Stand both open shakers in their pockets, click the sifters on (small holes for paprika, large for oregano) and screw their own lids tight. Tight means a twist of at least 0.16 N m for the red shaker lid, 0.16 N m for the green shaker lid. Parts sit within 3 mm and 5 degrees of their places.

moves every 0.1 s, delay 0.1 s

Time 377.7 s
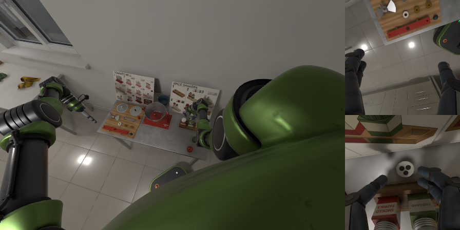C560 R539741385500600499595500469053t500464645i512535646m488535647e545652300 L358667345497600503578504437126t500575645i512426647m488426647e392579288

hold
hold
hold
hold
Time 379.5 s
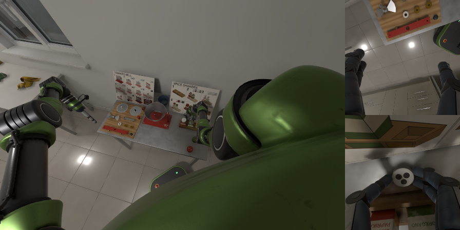C560 R540747385500600500595500469033t500474646i512524647m488524647e546651303 L358667345498600503578504437126t500575645i512426647m488426647e393579288

Rt500503499i500497499m500498499
Rt500507497i500494498m500496498
Rt500510497i500493498m500495498
Rt500508498i500494498
hold
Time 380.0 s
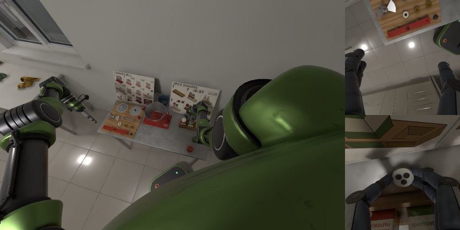C560 R540748385500600500595500469032t500475645i512524647m488524647e546651303 L358667345498600503578504437126t500575645i512426647m488426647e393579288

hold
R500487499
R500475499501503500500
R500460499501514499500
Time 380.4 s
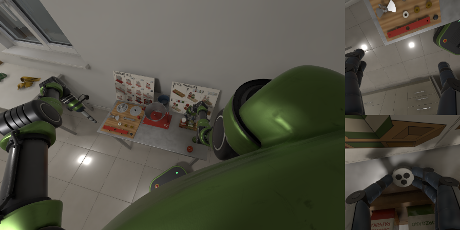C560 R540745385500600500595500468032t500475645i512524647m488524647e545652301 L358667345498600503578504437126t500575645i512426647m488426647e392579288

R500451497500526500500
R499445494500534500500t500508498i500493498m500494498
R497446489500537500500t500509498i500492498m500493498
R494454480500535500500t500510497
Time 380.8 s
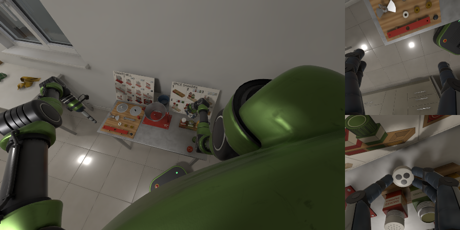C560 R540728384500600500580500440032t500475645i512524647m488524646e543656287 L358667345498600503578504437126t500575645i512426647m488426647e392579288

R492466472500533500500m500493498
R490480462500533500500
R488492456500533500500i500491498
R489500459500526500500
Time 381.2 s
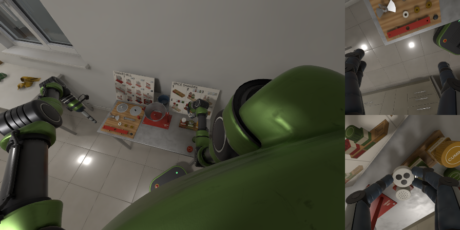C560 R538717375500600500553500415031t500475645i512524647m488524646e541657274 L358667345498600503578503437126t500575645i512426647m488426647e393580288

R492504468501517500500
R496504482
R498502492500503500500
R500500498
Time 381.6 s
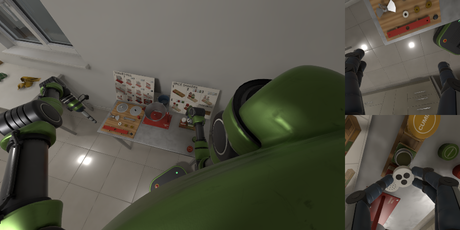C560 R535718364500600501530501405031t500475645i512524647m488524646e540657260 L358667345498600503578504437126t500575645i512426647m488426647e393580289

hold
hold
hold
hold
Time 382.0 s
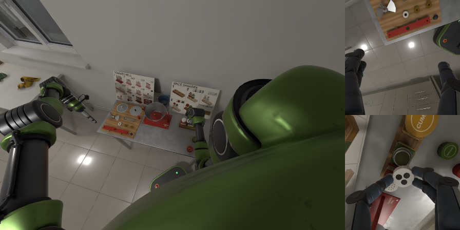C560 R534718363500600500529500404031t500475645i512524647m488524646e540657259 L358667345498600503578503437126t500575645i512426647m488426647e393580288

R510501501500500503500t500515496i500487496m500488497
R519503503500500507500t500520493i500483494m500484495
R523507504500500509500i500482494m500483495
R519509504500500508500t500520493
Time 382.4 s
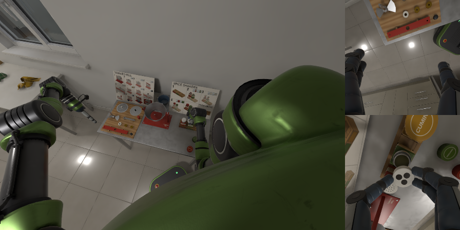C560 R538719364495600500529501404030t500476645i512524647m488524646e540657261 L358667345498600503578504437126t500575645i512426647m488426647e393580288

R512507502
Rt500518494i500484495m500485496
Rt500514495i500487496m500488496
R500499499500500500500
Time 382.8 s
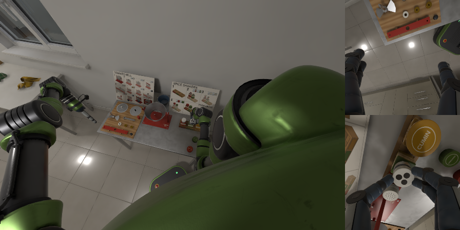C560 R542721365489599500529503404030t500476645i512524647m488523646e539657263 L358667345498600503578504437126t500575645i512426647m488426647e392580288

hold
R500500499t500514496m500488497
R501502500
R500504500
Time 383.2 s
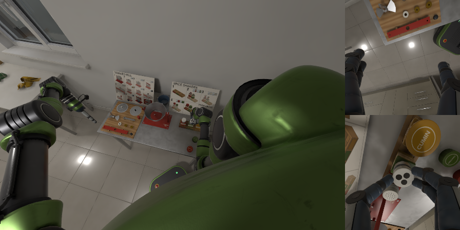C560 R542721365489599500529503404030t500476645i512524647m488523646e539657263 L358667345498600503578504437126t500575645i512426647m488426647e393580288

R499504500
R498503499
R498501499500500499500
R498500499500500497500
